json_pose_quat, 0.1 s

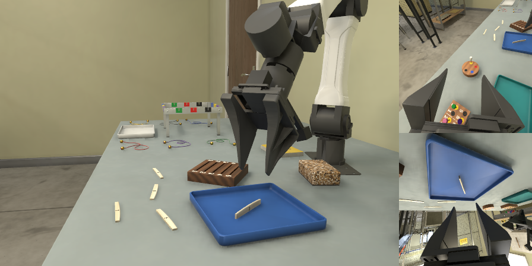R 276 -20 75, 40 52 -76, -80 60 0, 44. L 321 372 124, 63 -64 -45, -77 -58 -26, 75. Camera 342 460 217, 5 -98 -19, -100 -5 -1
{"right": {"position": [0.276, -0.020, 0.075], "rotation": [0.313, -0.416, 0.839, 0.156], "gripper": 0.044}, "left": {"position": [0.321, 0.372, 0.124], "rotation": [0.130, 0.727, -0.440, 0.510], "gripper": 0.075}}

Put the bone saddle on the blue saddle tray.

{"right": {"position": [0.262, -0.032, 0.106], "rotation": [0.317, -0.418, 0.836, 0.160]}}
